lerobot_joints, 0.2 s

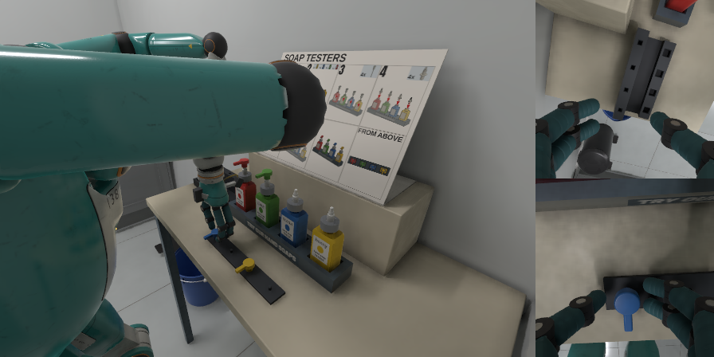R joints 95 27 -96 106 -97 68 -2, 338 20 28, 0 0 -100, 20 -98 0, 36, tips 0 -27 145, 12 26 146, -12 26 147. L joints 92 76 -73 101 -79 89 -110, 464 289 221, 0 -1 -100, -91 -42 0, 50, tips 0 34 145, 12 -33 146, -12 -33 147. Torso joints 479. Base. Camera 205 -490 427, 43 78 -44, 87 -48 0
{"right_j1.pos": 95.5, "right_j2.pos": 27.4, "right_j3.pos": -95.5, "right_j4.pos": 106.0, "right_j5.pos": -97.3, "right_j6.pos": 68.4, "right_j7.pos": -2.4, "right_grip.pos": 29, "right_thumb_x.pos": 0.0, "right_thumb_y.pos": -27.1, "right_thumb_z.pos": 145.1, "right_index_x.pos": 11.5, "right_index_y.pos": 26.1, "right_index_z.pos": 146.1, "right_middle_x.pos": -11.5, "right_middle_y.pos": 26.1, "right_middle_z.pos": 146.8, "left_j1.pos": 91.6, "left_j2.pos": 76.2, "left_j3.pos": -72.6, "left_j4.pos": 101.5, "left_j5.pos": -79.3, "left_j6.pos": 89.4, "left_j7.pos": -109.6, "left_grip.pos": 39, "left_thumb_x.pos": 0.0, "left_thumb_y.pos": 34.0, "left_thumb_z.pos": 145.1, "left_index_x.pos": 11.5, "left_index_y.pos": -32.7, "left_index_z.pos": 146.4, "left_middle_x.pos": -11.5, "left_middle_y.pos": -32.8, "left_middle_z.pos": 146.7, "t1.pos": 479.1, "forward.pos": 0.0, "left.pos": 0.0, "turn_left.pos": 0.0}

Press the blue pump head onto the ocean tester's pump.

{"right_j1.pos": 95.6, "right_j2.pos": 27.7, "right_j3.pos": -95.5, "right_j4.pos": 106.6, "right_j5.pos": -97.4, "right_j6.pos": 68.5, "right_j7.pos": -2.0, "right_grip.pos": 29, "right_thumb_x.pos": 0.0, "right_thumb_y.pos": -27.2, "right_thumb_z.pos": 145.1, "right_index_x.pos": 11.5, "right_index_y.pos": 26.2, "right_index_z.pos": 146.1, "right_middle_x.pos": -11.5, "right_middle_y.pos": 25.9, "right_middle_z.pos": 146.8, "left_j1.pos": 91.6, "left_j2.pos": 76.2, "left_j3.pos": -72.6, "left_j4.pos": 101.5, "left_j5.pos": -79.3, "left_j6.pos": 89.4, "left_j7.pos": -109.6, "left_grip.pos": 40, "left_thumb_x.pos": 0.0, "left_thumb_y.pos": 34.9, "left_thumb_z.pos": 145.1, "left_index_x.pos": 11.5, "left_index_y.pos": -32.8, "left_index_z.pos": 146.3, "left_middle_x.pos": -11.5, "left_middle_y.pos": -33.6, "left_middle_z.pos": 146.6, "t1.pos": 479.1, "forward.pos": 0.1, "left.pos": 0.0, "turn_left.pos": 0.0}
